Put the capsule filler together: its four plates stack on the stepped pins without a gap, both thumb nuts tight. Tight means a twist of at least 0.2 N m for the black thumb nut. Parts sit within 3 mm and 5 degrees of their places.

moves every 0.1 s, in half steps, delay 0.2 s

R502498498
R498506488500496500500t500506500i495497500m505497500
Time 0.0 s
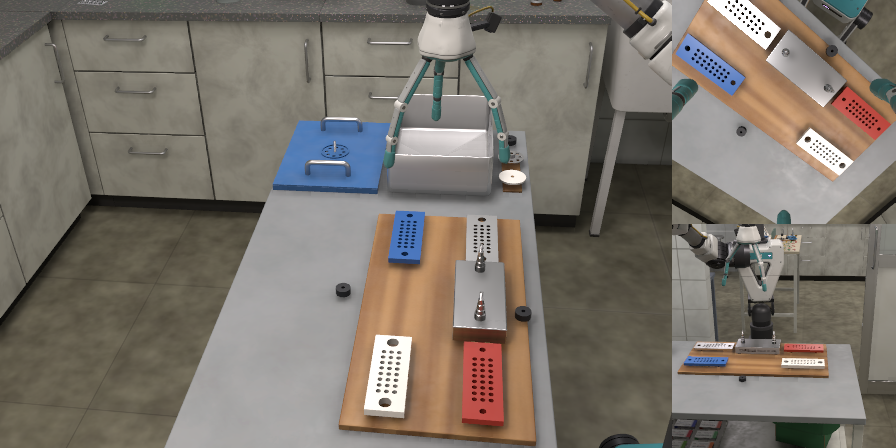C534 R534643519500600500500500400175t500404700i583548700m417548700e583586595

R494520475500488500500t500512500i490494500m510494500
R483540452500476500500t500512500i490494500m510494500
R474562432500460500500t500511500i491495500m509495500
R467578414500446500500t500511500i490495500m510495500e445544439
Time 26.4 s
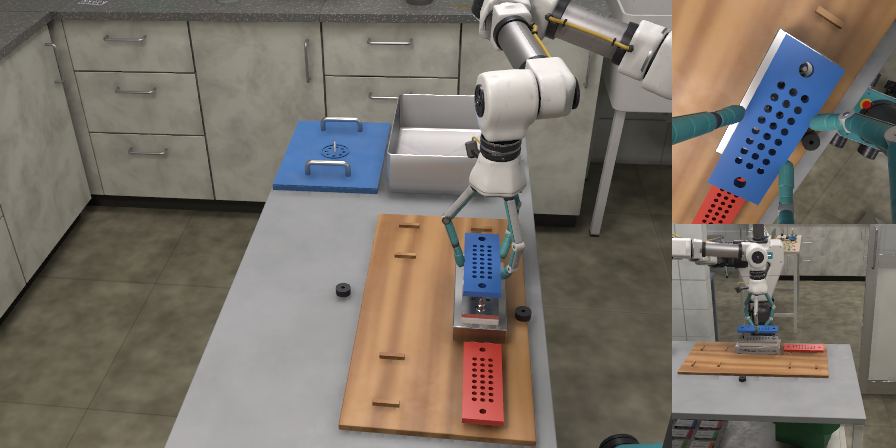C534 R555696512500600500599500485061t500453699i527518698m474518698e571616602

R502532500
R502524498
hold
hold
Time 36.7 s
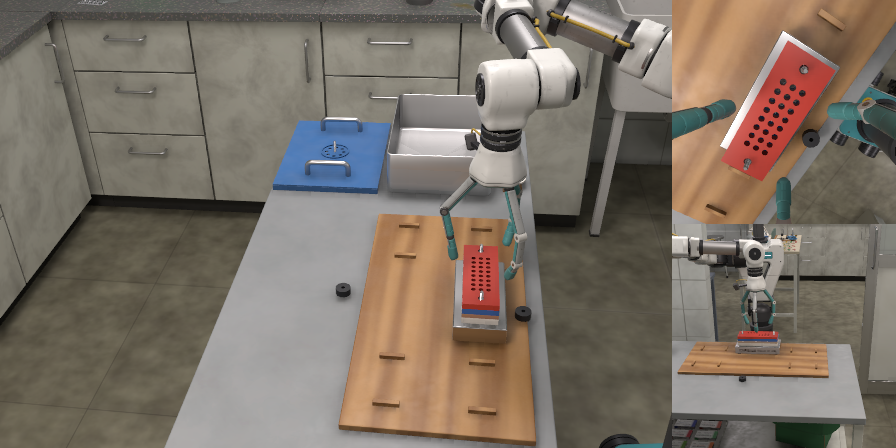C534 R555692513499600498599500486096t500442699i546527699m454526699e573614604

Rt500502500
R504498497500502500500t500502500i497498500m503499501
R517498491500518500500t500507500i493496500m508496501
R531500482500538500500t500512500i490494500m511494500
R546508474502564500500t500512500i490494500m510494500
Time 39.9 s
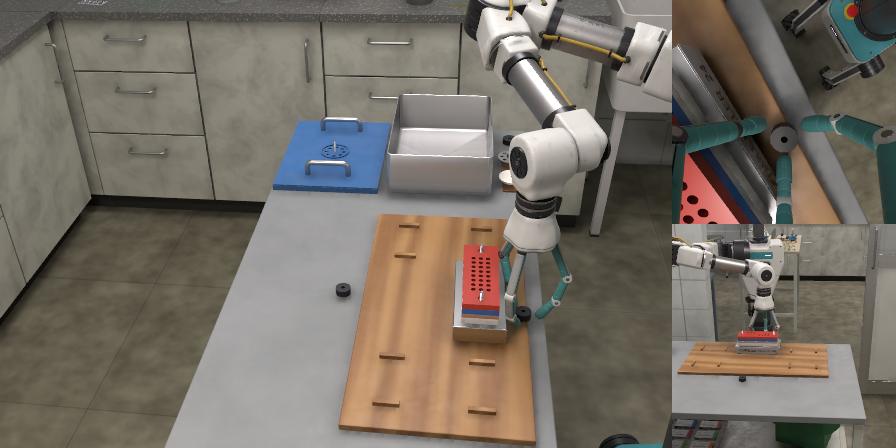C534 R568716506500600500541500409038t500474700i522513700m478513700e567619594

Rt500503499i498498499m502499499
Rt500505498i493496497m506496497
Rt500509496i486492494m512492494
Rt500512496i483490493m516490494
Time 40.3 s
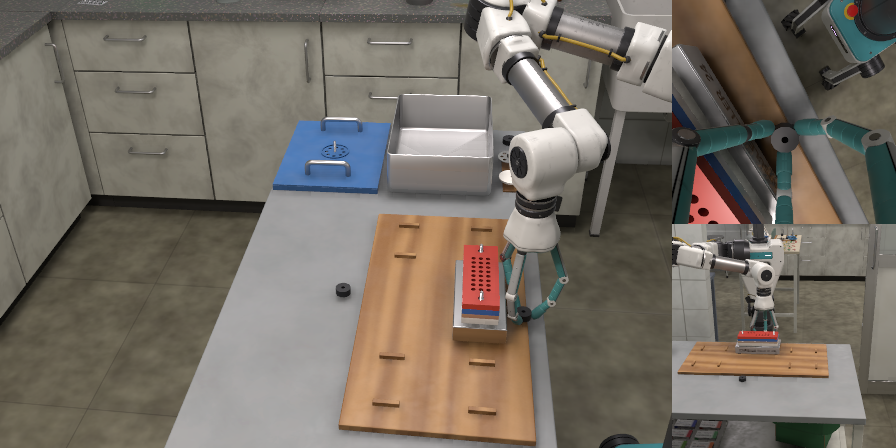C534 R568716506500600500541500409023t500483700i515509701m484509700e567619594

Rm515491494
R502490498
R502472498i485491494m516492494
R502444498
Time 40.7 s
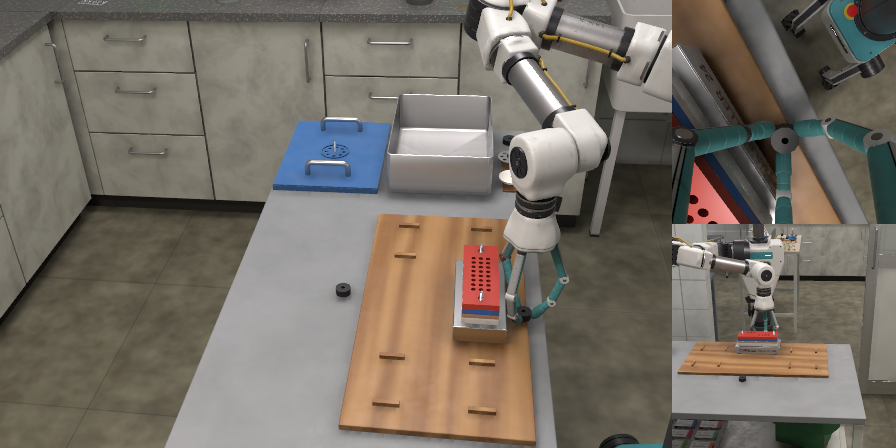C534 R568716506500600500541500409020t500484699i514509699m485508699e567619594

R504410497
R500388498
R493380493e526438510
R480398489e520446500
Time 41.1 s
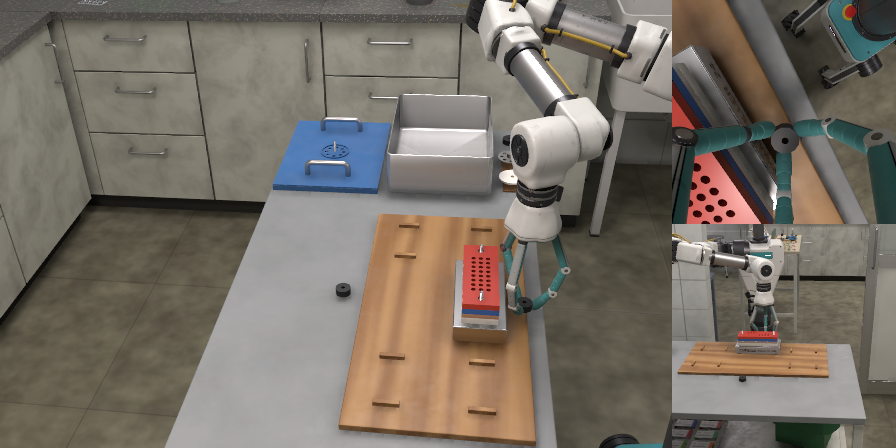C534 R568709506500600500541500409020t500484699i514509699m485509699e568615595

R464426480
R460456479
R471478483
hold
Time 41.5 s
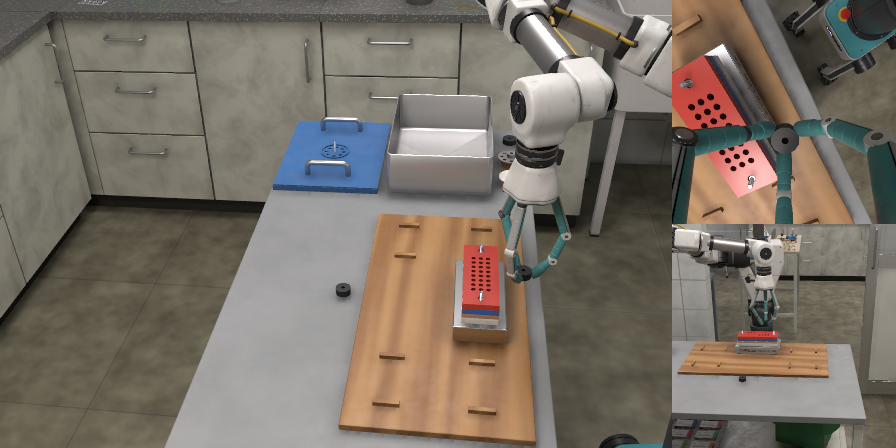C534 R565693505500600500541500409020t500484699i514509699m485509699e571606595

hold
hold
hold
R493498493500462500500
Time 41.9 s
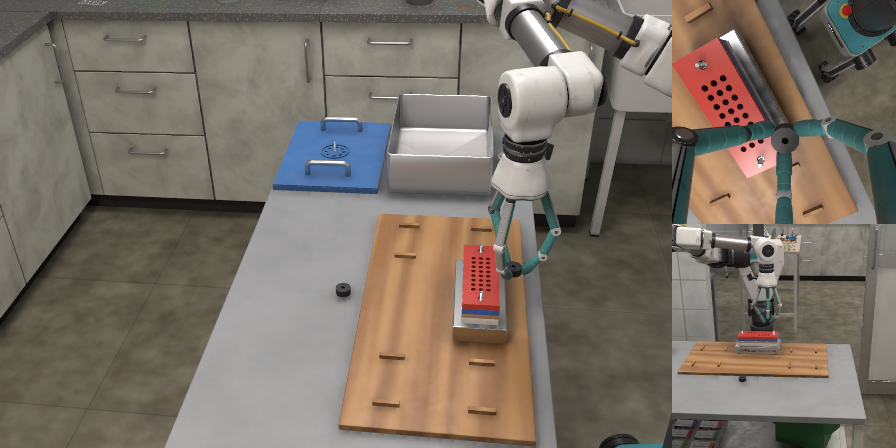C534 R562690503500600500541500409020t500484699i514509699m485509699e571606593

R484498489500426500500
R478498488500396500500e487530496
R475498486500384500500e487530496
R478498488500380500500e486530492
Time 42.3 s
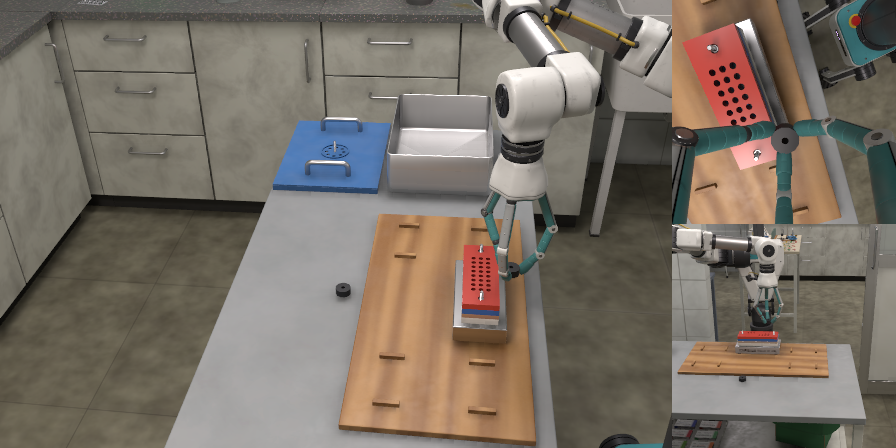C534 R560690502500600500561500420020t500484699i514509699m485509699e570607593

R479498487500378500500e487532494
R482498489500376502500e487532496
R482498489500376502500e489532494
R482498489500376502500e489530496
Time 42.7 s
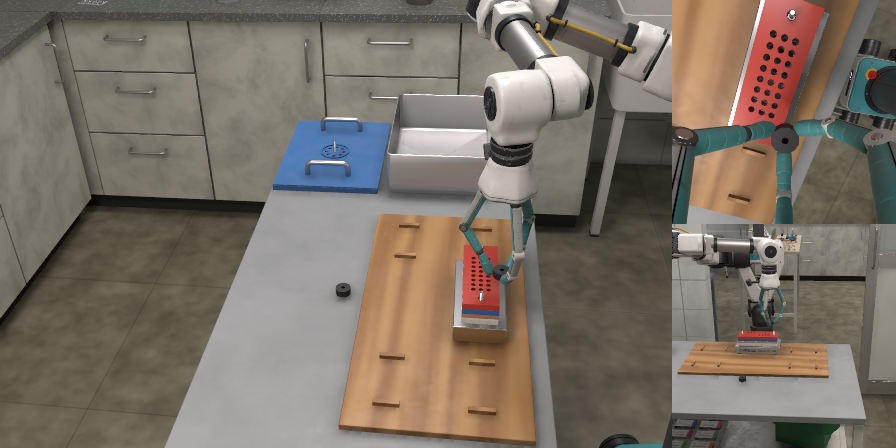C534 R556690500500600500596500473020t500484699i514509699m485509699e568612591

R482500489500378500500e489532496
R480502489500378500500e489534496
R478504488500378500500e489534496
R481508487500382500500e489534494
